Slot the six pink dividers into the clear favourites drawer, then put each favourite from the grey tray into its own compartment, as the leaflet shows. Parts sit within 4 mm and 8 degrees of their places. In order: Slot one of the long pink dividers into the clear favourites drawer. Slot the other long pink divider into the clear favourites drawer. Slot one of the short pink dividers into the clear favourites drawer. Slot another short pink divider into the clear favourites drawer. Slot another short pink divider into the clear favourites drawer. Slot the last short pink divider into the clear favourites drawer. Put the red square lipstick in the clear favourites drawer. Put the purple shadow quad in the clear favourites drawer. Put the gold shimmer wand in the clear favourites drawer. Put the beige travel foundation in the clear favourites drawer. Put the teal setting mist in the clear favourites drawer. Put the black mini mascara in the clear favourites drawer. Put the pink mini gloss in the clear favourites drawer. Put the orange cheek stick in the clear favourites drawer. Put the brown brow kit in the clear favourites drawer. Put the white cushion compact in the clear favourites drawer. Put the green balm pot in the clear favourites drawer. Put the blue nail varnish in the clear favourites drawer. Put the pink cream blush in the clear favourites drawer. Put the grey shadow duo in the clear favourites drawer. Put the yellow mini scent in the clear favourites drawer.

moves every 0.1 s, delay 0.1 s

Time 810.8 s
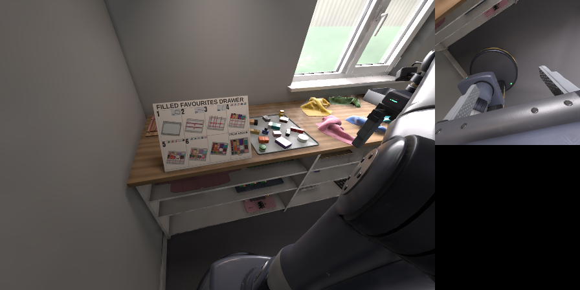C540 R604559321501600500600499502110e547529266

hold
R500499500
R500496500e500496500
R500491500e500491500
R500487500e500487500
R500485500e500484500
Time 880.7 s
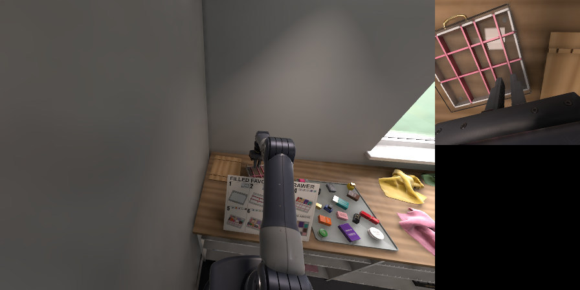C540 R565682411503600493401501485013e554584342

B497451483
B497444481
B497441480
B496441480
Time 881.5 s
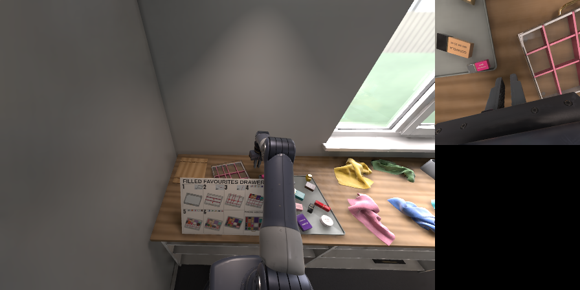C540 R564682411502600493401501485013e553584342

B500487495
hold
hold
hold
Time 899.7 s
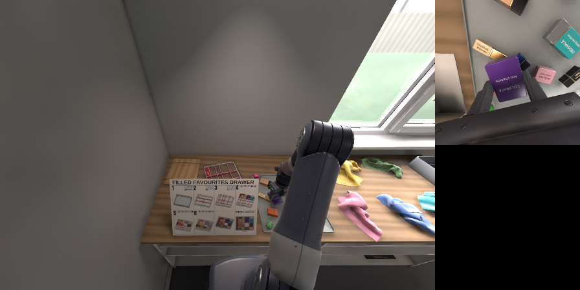C540 R580686361501600501594499534053e564555319

R461501542
R461500541501501500500
R461500540
R460501540501501501500
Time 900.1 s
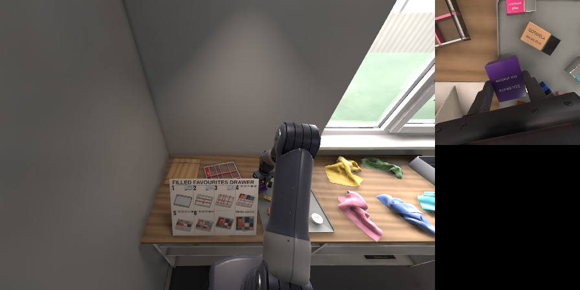C540 R560686382501600500595499532053e551563330

R460501538
R459500537
R458500537501501500500
R458500536
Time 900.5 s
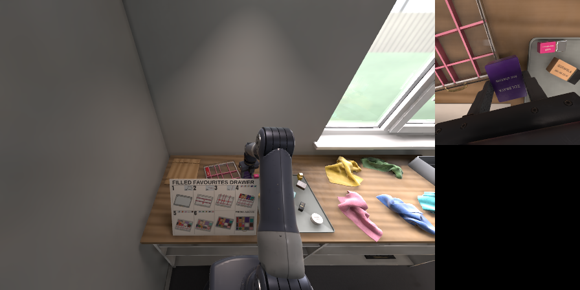C540 R544687397500600501595499531053e543570335

R457500536500501501500
R457500535500501501500
R459501534501501501500
R462501532501501500500
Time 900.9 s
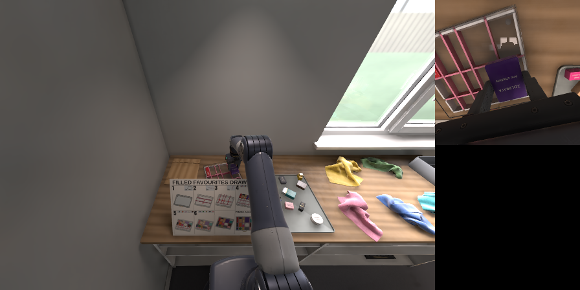C540 R525687413500600500596500529053e533583342

R474506522501501500500
R486510511
R495506504
R499501501
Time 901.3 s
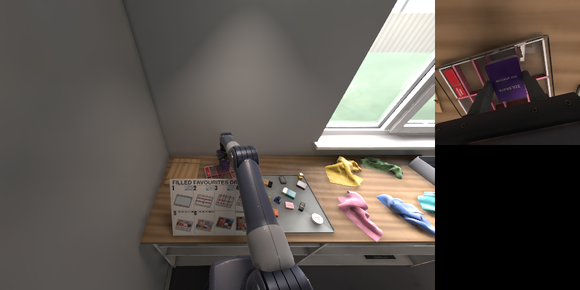C540 R512690423500600501596499528053e526598346

hold
hold
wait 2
R502498499
R502497499
